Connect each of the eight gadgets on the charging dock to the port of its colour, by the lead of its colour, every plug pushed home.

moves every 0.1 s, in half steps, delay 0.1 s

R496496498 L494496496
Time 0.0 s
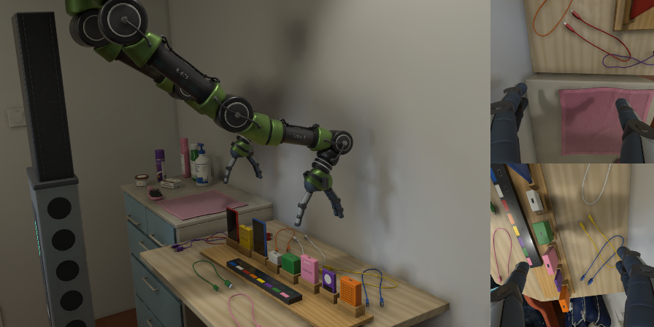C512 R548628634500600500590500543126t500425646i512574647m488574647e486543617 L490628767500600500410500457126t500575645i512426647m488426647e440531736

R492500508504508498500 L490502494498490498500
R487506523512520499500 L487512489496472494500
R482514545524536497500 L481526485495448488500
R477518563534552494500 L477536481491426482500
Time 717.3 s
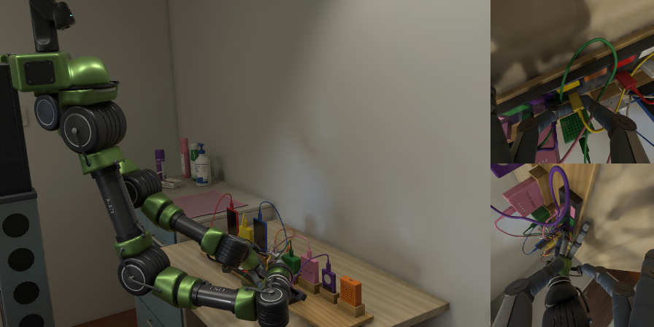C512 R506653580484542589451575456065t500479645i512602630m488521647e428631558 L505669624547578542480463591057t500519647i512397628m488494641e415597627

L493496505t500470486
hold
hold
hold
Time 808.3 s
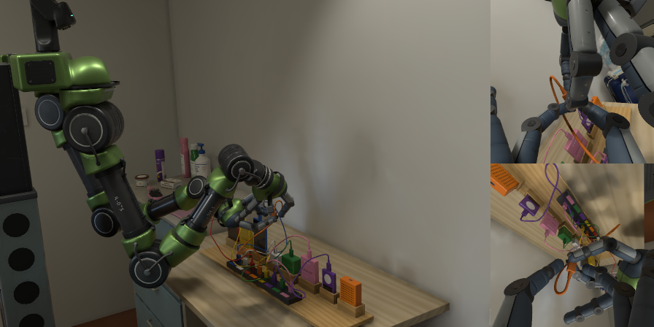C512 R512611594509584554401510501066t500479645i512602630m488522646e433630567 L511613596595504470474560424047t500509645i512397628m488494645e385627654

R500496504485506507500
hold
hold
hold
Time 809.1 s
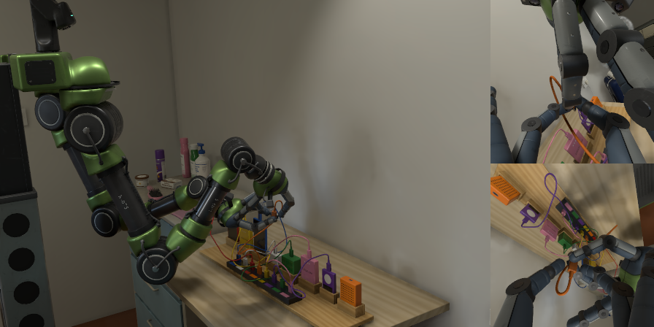C512 R512610594507588547400507503054t500485646i512602630m488511644e436629569 L511613596595504470474560424047t500509645i512397628m488494645e385627654

Rm500479488
Rt500505499m500480487
R498496500t500508498m500480487
Rt500511497m500480488
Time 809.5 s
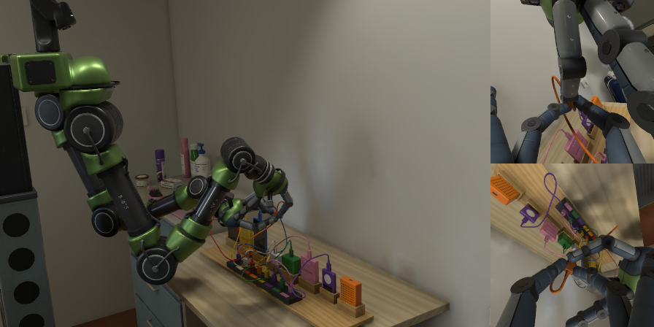C512 R512611594507588547400507503053t500484647i512602630m488506641e435629569 L512613596595504470474560424047t500509645i512397628m488494645e385627654

Rt500514495
Rt500517494
Rt500519492
hold
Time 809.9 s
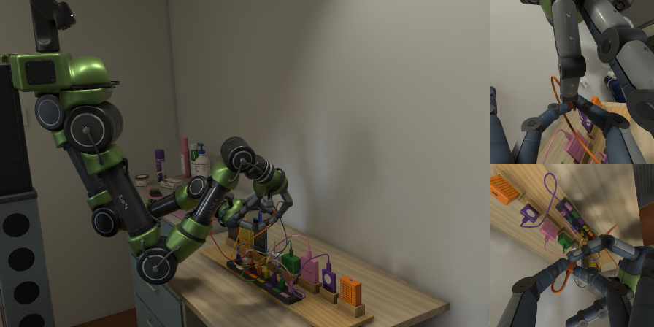C512 R512610594507588547400507503051t500486646i512602630m488508642e436629569 L511613596595504470474560424047t500509645i512397628m488494645e385627654

hold
Lt500515500m500486501
Lt500515498m500489499
Lt500514497m500489498
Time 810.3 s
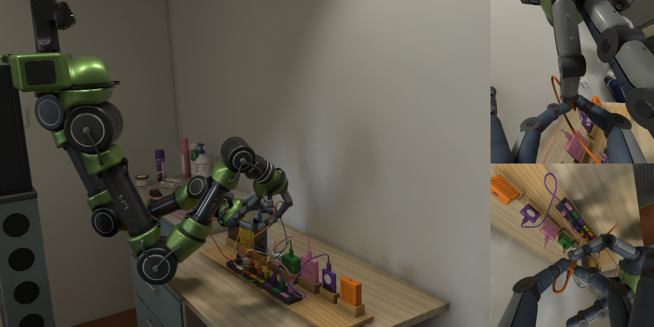C512 R512610594507588547400507503051t500487646i512602630m488508642e436629569 L511613596595504470474560424053t500513644i512397628m488490645e385627654

Rt500501499 Lt500509500m500486501
Rt500502498 Lt500501502m500493502
Rt500503497 Lt500498503m500497503
Rt500511495 Lt500496502
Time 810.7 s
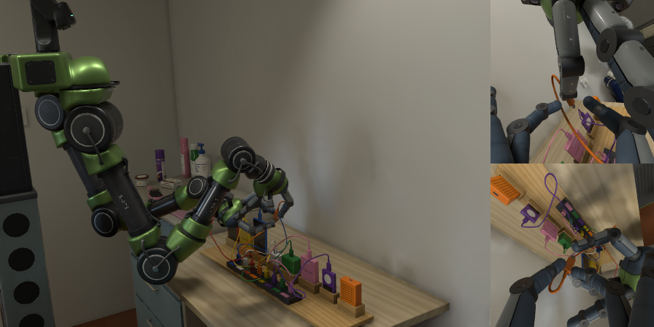C512 R513610594507588547400507503054t500481647i512602630m488504640e436629568 L511613596595504470474560424070t500524644i512397628m488477646e385627654

Rt500517493
Rt500523491
hold
hold
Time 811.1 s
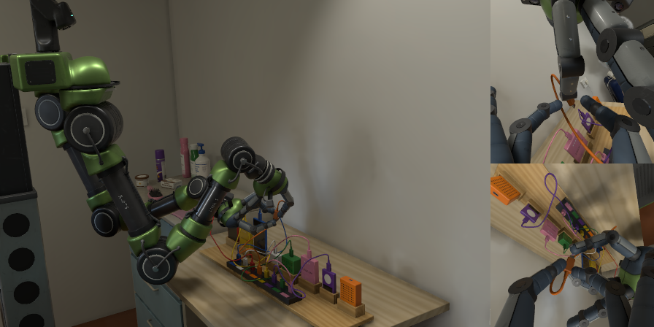C512 R512610594507588547400507503052t500485645i512602630m488506641e436629569 L511613596595504470474560424066t500521645i512397628m488478647e385627654

Rt500504500
Rt500505500
Rt500508500
Rt500514497
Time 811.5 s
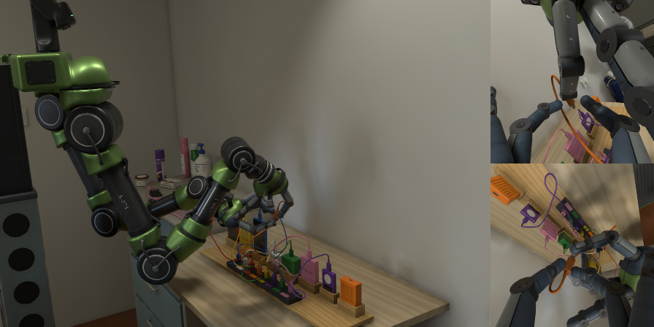C512 R512610594507588547400507503054t500481648i512602630m488503640e436629569 L511613596595504470474560424066t500521646i512397628m488478647e385627654

Rt500520493
R498496500t500525489 L496498502
R511490495498502498500 L483500504
R523484488498506498500 L471500509
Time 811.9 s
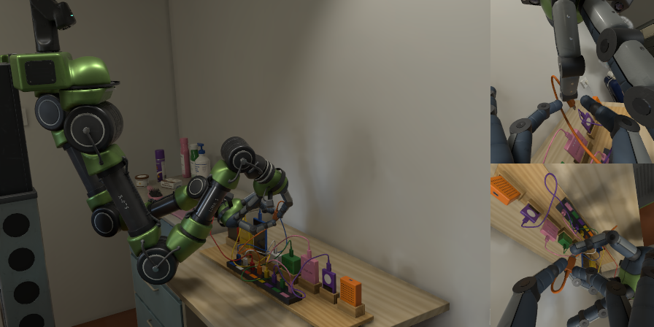C512 R513610594508588547400507503051t500486647i512602630m488507642e436629568 L511613597595504470474560424066t500521646i512397628m488478647e384628654

R538486482496512496500 L456502514
R549494477496516496500 L448498517
R557504474495520493500t500502498 L442494520
R561512470495526491500t500502497 L441486522
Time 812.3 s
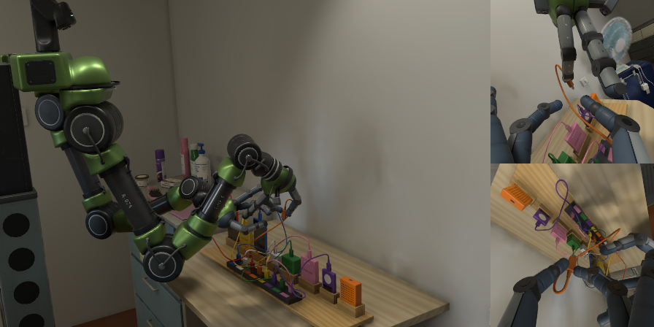C512 R521609590513589544401509511052t500486647i512602630m488507642e441627568 L503613599595504470474560424066t500521646i512397628m488478647e378630656

R566518466493530489500t500504495 L443480522
R570524465493532489500t500511493 L447478523
R571534469493530489500t500518492 L454478521
R571546473493530489500t500524491 L462482518
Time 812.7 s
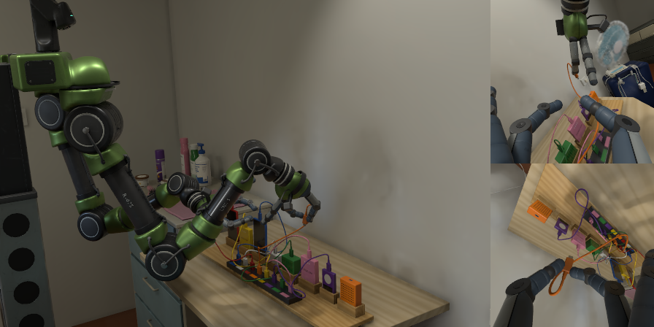C512 R534613584525589538405515528054t500481645i512602630m488503640e441627568 L494610603595504470474560424066t500521646i512397628m488478647e371632659

R567554477493528489500 L475488512
R566558479491528489500
R564560480491528489500t500519492m500480488
R562560482493528489500 L496498502
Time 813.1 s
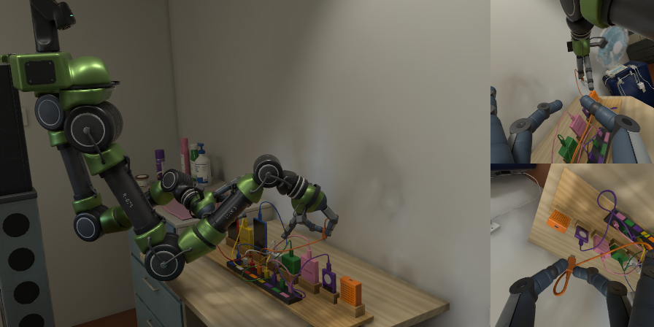C512 R545622580534589530411521540051t500486645i512602630m488507641e440627569 L491609604595504470474560424066t500521646i512397628m488478647e368633660

R554562485495524489500
R545564488495522491500
R537564494495518493500
R529560495497516494500
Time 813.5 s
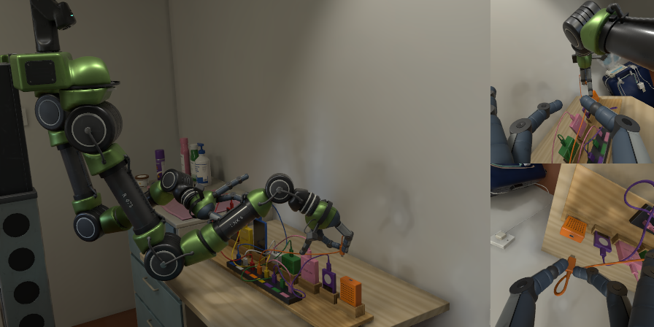C512 R555634577543588521419527553052t500486645i512602630m488507641e439627571 L491609604595504470474560424066t500521646i512397628m488478647e368633660

R520552498
R510542499498506496500
R504528498
R500518500
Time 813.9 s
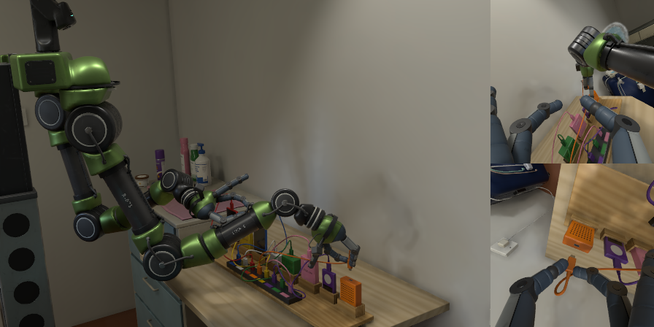C512 R558642576546587518422529556051t500486645i512602630m488507641e438628571 L491609604595504470474560424066t500521646i512397628m488478647e368633660

R500508500
hold
hold
hold
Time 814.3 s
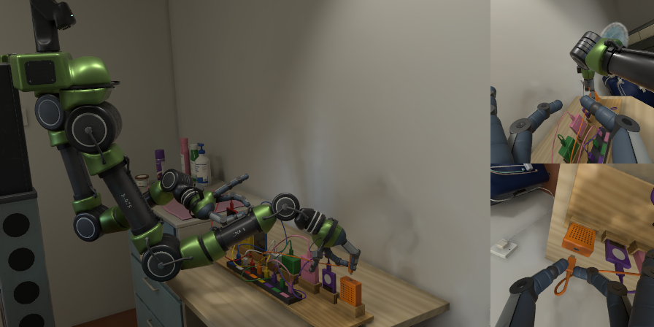C512 R559644576546587518423530556052t500486645i512602630m488507641e438628571 L491609604595504470474560424066t500521646i512397628m488478647e368633660

hold
R498504502502496504500
R500510502505492507500
R502514502507494509500
R502516502507496507500
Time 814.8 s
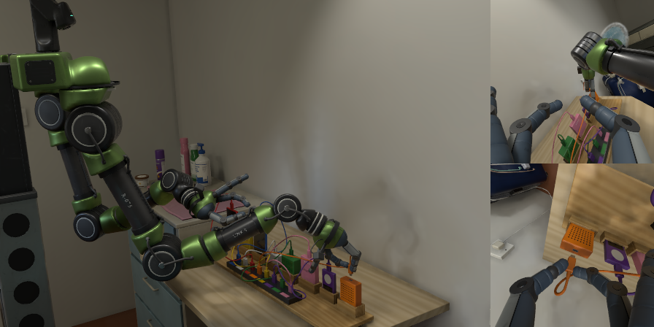C512 R559645577543588521420526554052t500486645i512602630m488507641e439628570 L491609604595504470474560424066t500521646i512397628m488478647e368633660

R500514504
R498510502
hold
hold
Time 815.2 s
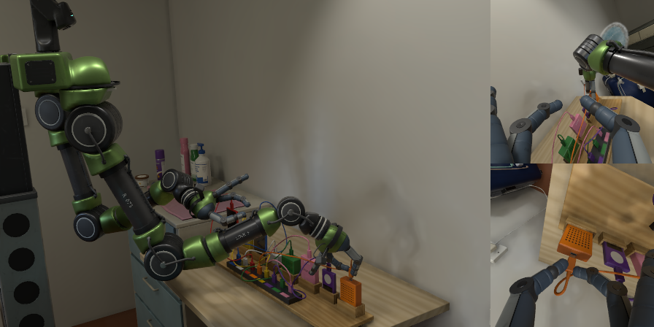C512 R559648577541588523419523554052t500486645i512602630m488507641e439627570 L491609604595504470474560424066t500521646i512397628m488478647e368633660

hold
R498498502
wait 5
R498500502504500496500
R500502502509500493500
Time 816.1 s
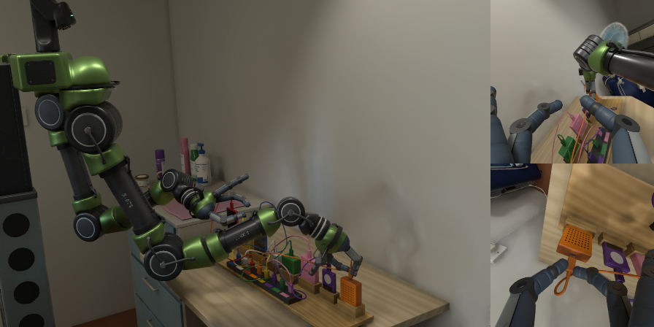C512 R559648577541588523419523554051t500486645i512602630m488507641e439627570 L491609604595504470474560424066t500521646i512397628m488478647e368633660

R498504500
R498504500
R498504500500496500500
R500506500500494500500
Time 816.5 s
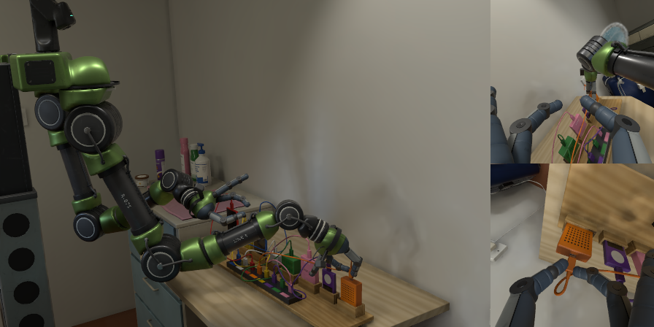C512 R559648577544586526420524555051t500486645i512602630m488507641e438628570 L491609604595504470474560424066t500521646i512397628m488478647e368633660

R500506502500500500500
R498506504500510500500
R498506504500508500500
R498506502500500500500
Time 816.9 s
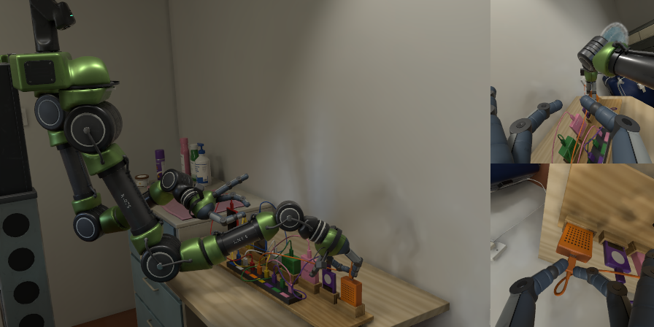C512 R560649577544586526421524556051t500486645i512602630m488507641e438628570 L491609604595504470474560424066t500521646i512397628m488478647e368633660

R498506500
hold
hold
hold
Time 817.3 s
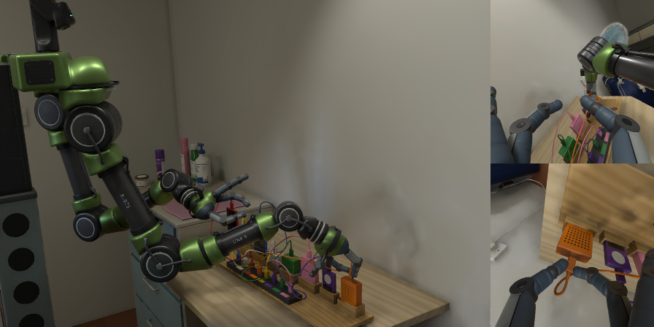C512 R560649577544586527420524555051t500486645i512602630m488507641e438628570 L491609604595504470474560424066t500521646i512397628m488478647e368633660

hold
R498502502
R498498502
hold
R498498500
hold
R496502500
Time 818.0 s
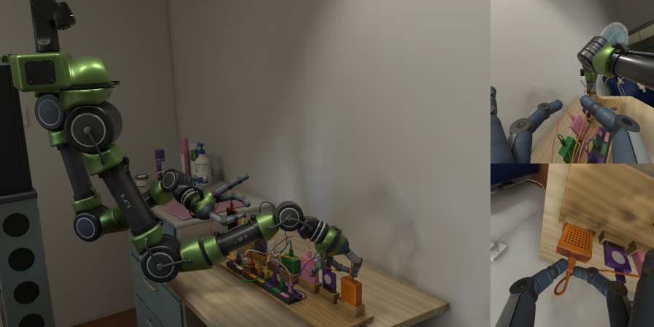C512 R560649577544586527420524555051t500486645i512602630m488507641e438628570 L491609604595504470474560424066t500521646i512397628m488478647e368633660

R498504500500496500500
R498504500500494500500
R498506502500500502500
R498508502498508502500
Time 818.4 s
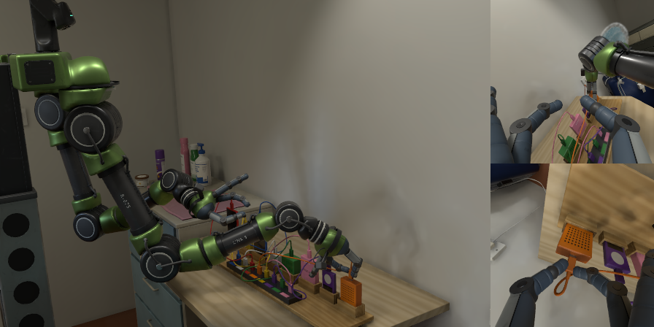C512 R559649577543586528419524554051t500486645i512602630m488507641e438628569 L491609604595504470474560424066t500521646i512397628m488478647e368633660

R498510502498506500500
R498510500498498500500
R498510500500496500500
R498512500
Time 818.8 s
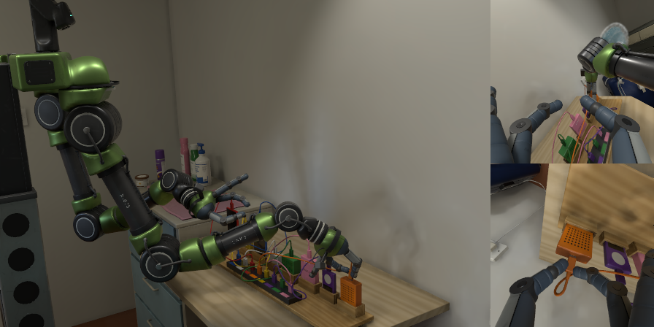C512 R559649577544586526420524555052t500486645i512602630m488507641e437628570 L491609604595504470474560424066t500521646i512397628m488478647e368633660

R500510502500502502500
hold
hold
R498510502
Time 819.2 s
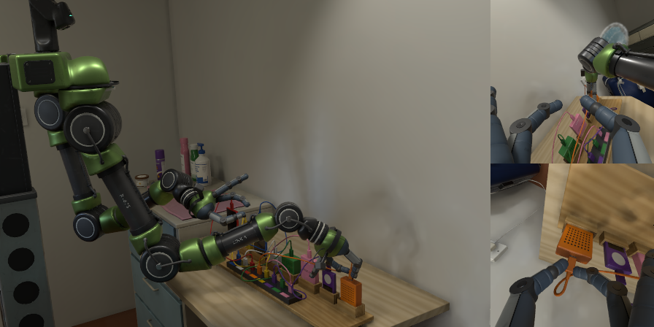C512 R560649577544586526420524556051t500486645i512602630m488507641e438628570 L491609604595504470474560424066t500521646i512397628m488478647e368633660

hold
hold
R498508502
R500508502
R502512502
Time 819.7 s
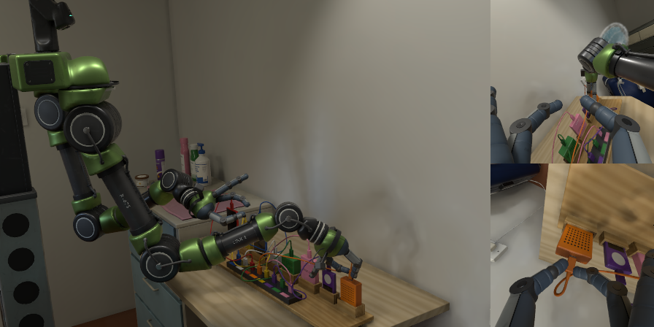C512 R560649577544586526420524556052t500486645i512602630m488507641e438628570 L491609604595504470474560424066t500521646i512397628m488478647e368633660

R502516502
R498518502
R496516502
R496518502
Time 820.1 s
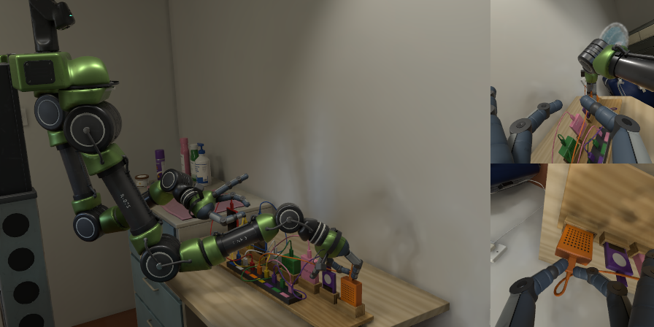C512 R560650577544586526420524556052t500486645i512602630m488507641e438628570 L491608604595504470474560424066t500521646i512397628m488478647e368633660

R500520502
R500520502
R498520502
hold
hold
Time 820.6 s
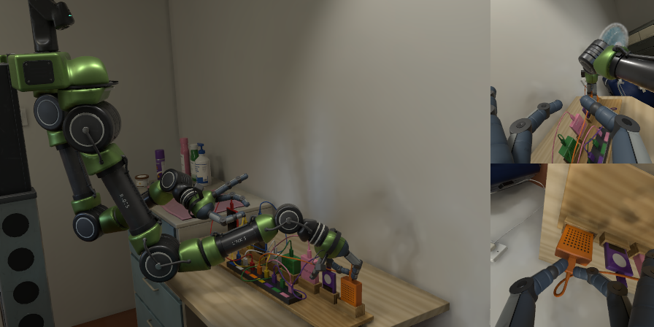C512 R560650577545585526421525556052t500486645i512602630m488507640e437628570 L491608604595504470474560424066t500521646i512397628m488478647e368633660

R498514502
R498510502
R500506502
R500504502
R498504502
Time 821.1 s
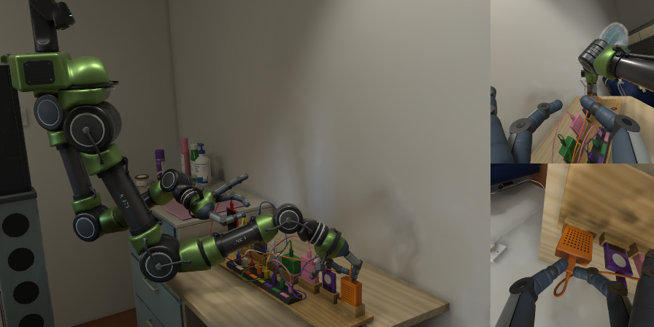C512 R560650577544586526420524556052t500486645i512602630m488507641e438628570 L491609604595504470474560424066t500521646i512397628m488478647e368633660

R498504502
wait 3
R500508502
R500512502
R500516502
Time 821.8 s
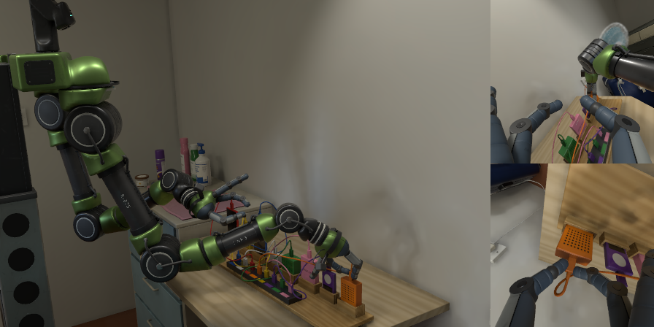C512 R560650577544586526420524556051t500486645i512602630m488507641e438628570 L491608604595504470474560424066t500521646i512397628m488478647e368633660

R500518502
R500520502
R498522502
R498522502
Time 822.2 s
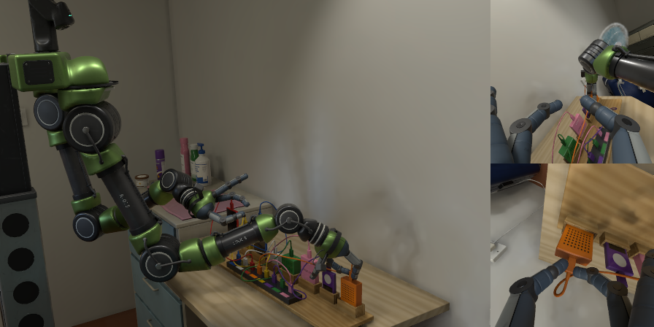C512 R560650577545586526421524556052t500486645i512602630m488507640e438628570 L491608604595504470474560424066t500521646i512397628m488478647e368633660

hold
R500522502
hold
R498516502
R498510502
R500506502
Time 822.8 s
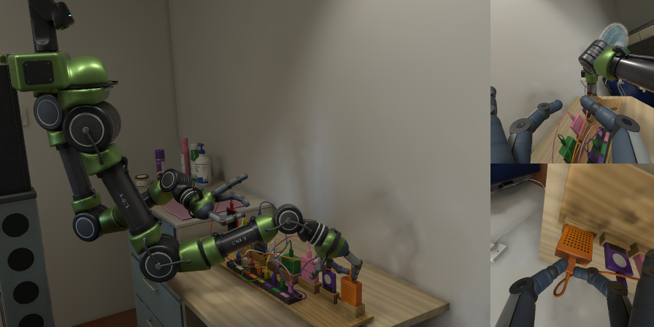C512 R560650577545585526421525556052t500486645i512602630m488507640e437628570 L491608604595504470474560424066t500521646i512397628m488478647e368633660

R500502502 L500500500
R498502502
R498500502
hold
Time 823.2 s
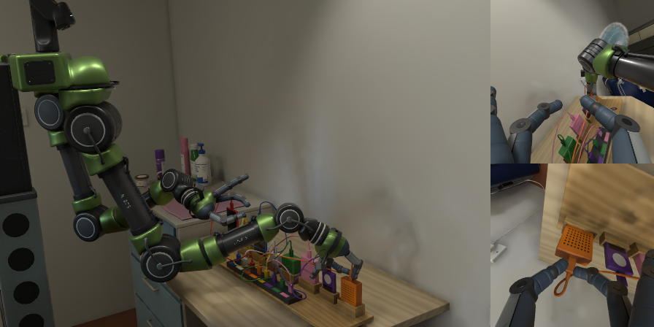C512 R560650577544586526420524556052t500486645i512602630m488507641e438628570 L491609604595504470474560424066t500521646i512397628m488478647e368633660

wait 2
Rt500492500m500514502
Rt500488500m500514501
Rt500484499m500514500
Rt500492500m500516501
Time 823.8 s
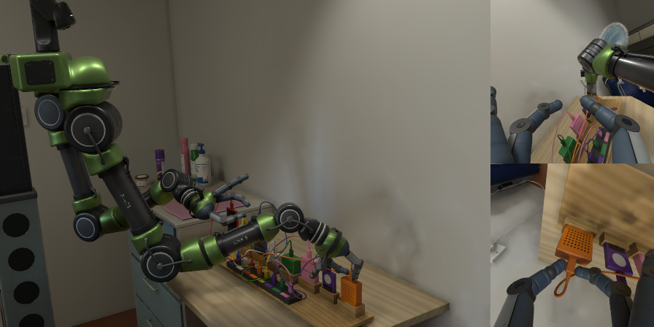C512 R560651577543586526420523555064t500478645i512602630m488516642e438628570 L491609604595504470474560424066t500521646i512397628m488478647e368633660

Rt500502501m500506504
Rt500507501m500501504
Rm500496504
hold
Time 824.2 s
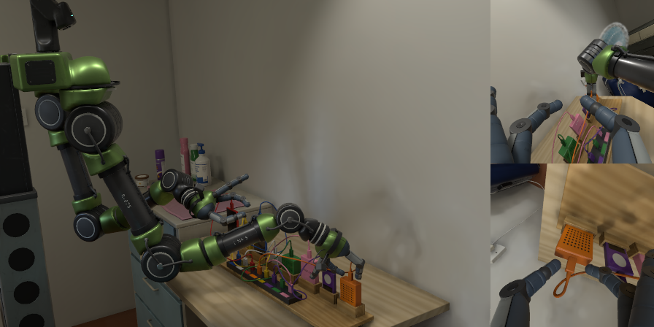C512 R560651577544586526420524555069t500477645i512602630m488525645e438628570 L491609604595504470474560424066t500521646i512397628m488478647e368633660

hold
hold
Rm500499500
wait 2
R494494497 L491506505
R491488491 L485512509502500500500
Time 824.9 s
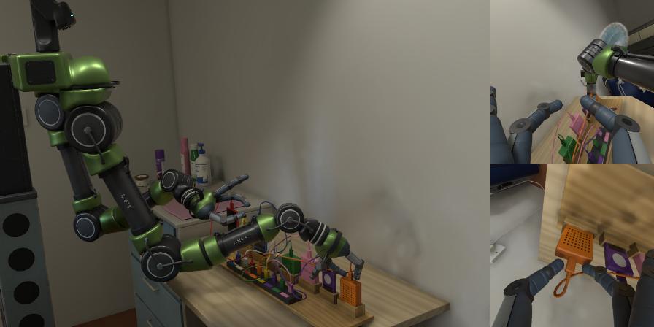C512 R560651577544586526420524556066t500479645i512602630m488521647e438628570 L491609604595504470474560424066t500521646i512397628m488478647e368633660

R488478483 L474524516508500499500
R484468476 L466532523516500498500
R481460472 L459542528528500497500
R477456470 L456548534543502496500
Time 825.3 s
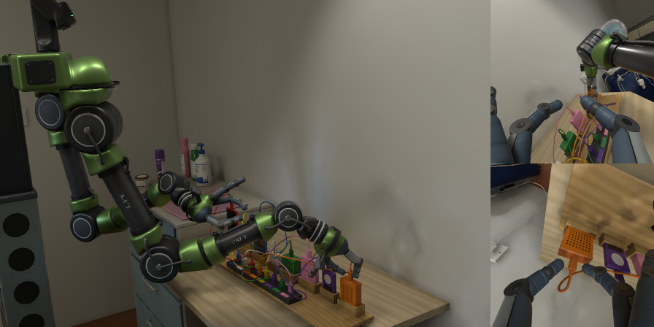C512 R558647574544586526420524556065t500479645i512602630m488521647e437628569 L487613607595505470474565428066t500521646i512397628m488478647e362634662

R469458469504500500500 L456554536557502496500
R461462472508498501500 L458554538567504493500
R450468475518498500500 L460554538575504492500
R444474480526500501500 L462554538581504492500
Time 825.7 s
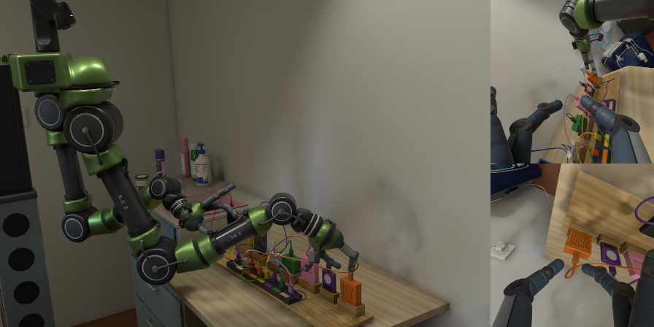C512 R554641570544586528420522556065t500479645i512602630m488521647e435629567 L481622612595511471475583449066t500521646i512397628m488478647e357634664

R437482484534500499500 L466556541585502493500
R437490490540500500500 L468556541587502493500
R434498493544498500500 L470558543585502493500
R436502498546498501500 L472558543583502492500
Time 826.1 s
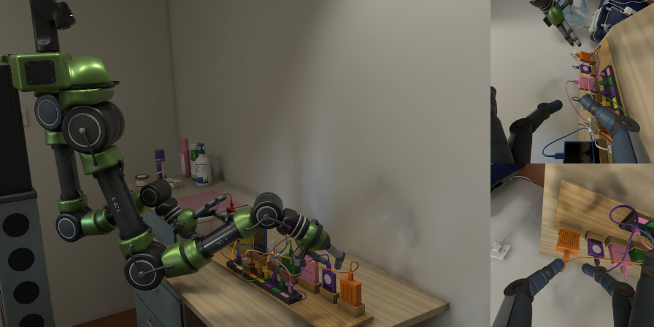C512 R543637567544578545420510559065t500479645i512602630m488521647e426632565 L474633620595520477480598502066t500521646i512397628m488478647e350634666

R436508500546498501500 L475558544577502492500
R437512504544500500500 L477558544571502493500
R439514506538500500500 L481556544559502494500
R445514509530500499500 L484554543547500497500
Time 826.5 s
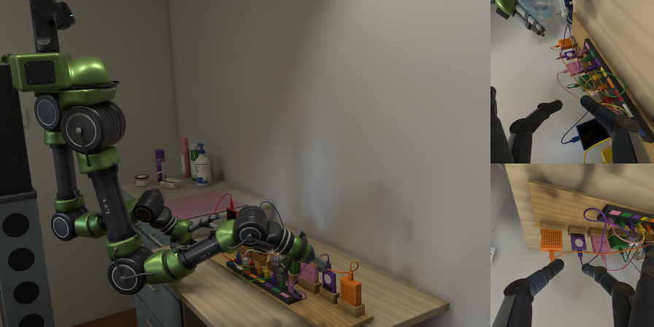C512 R533638567543565563420496559065t500479645i512602630m488521647e418633565 L471642627596524485484590541066t500521646i512397628m488478647e347634668

R453512509520500500500 L488548539530500497500
R461512510514500499500 L489540533518500498500
R471508509 L491530525
R479506506 L494520518504500498500
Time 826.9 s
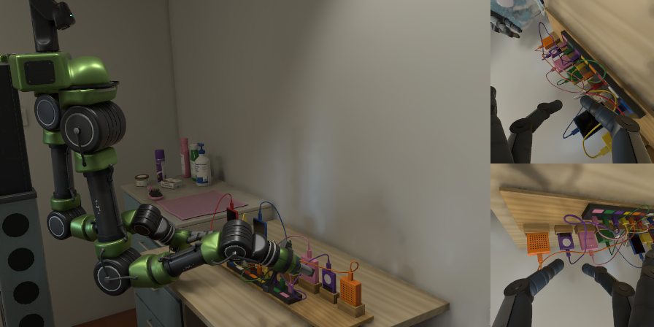C512 R525641569543555571420487558065t500479645i512602630m488521647e410634567 L469651634596525489486579560066t500521646i512397628m488478647e343634670

R488502503
hold
hold
hold
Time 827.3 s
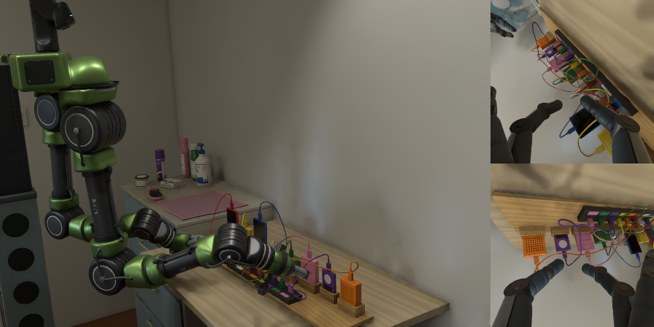C512 R523642569543554572420486558065t500479645i512602630m488521647e407634568 L468653636596525490487578562066t500521646i512397628m488478647e341634671

hold
hold
hold
L498498498
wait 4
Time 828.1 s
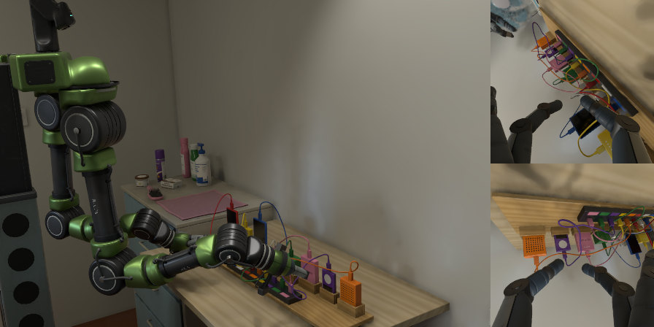C512 R523642569543554572420486558065t500479645i512602630m488521647e407634568 L469653635596525490487578562066t500521646i512397628m488478647e341634671

hold
hold
hold
hold
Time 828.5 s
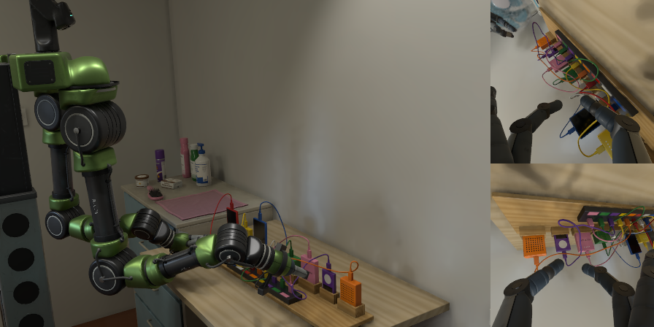C512 R523642569543554572420486558065t500479645i512602630m488521647e407634568 L469653635596525490487578562066t500521646i512397628m488478647e341634671

hold
hold
hold
hold
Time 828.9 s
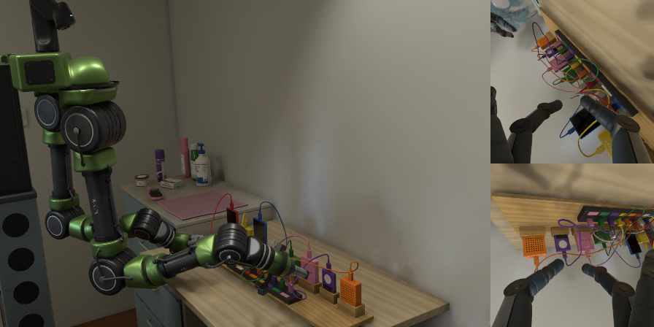C512 R523642569543554572420486558065t500479645i512602630m488521647e407634568 L469653635596525490487578562066t500521646i512397628m488478647e341634671

done
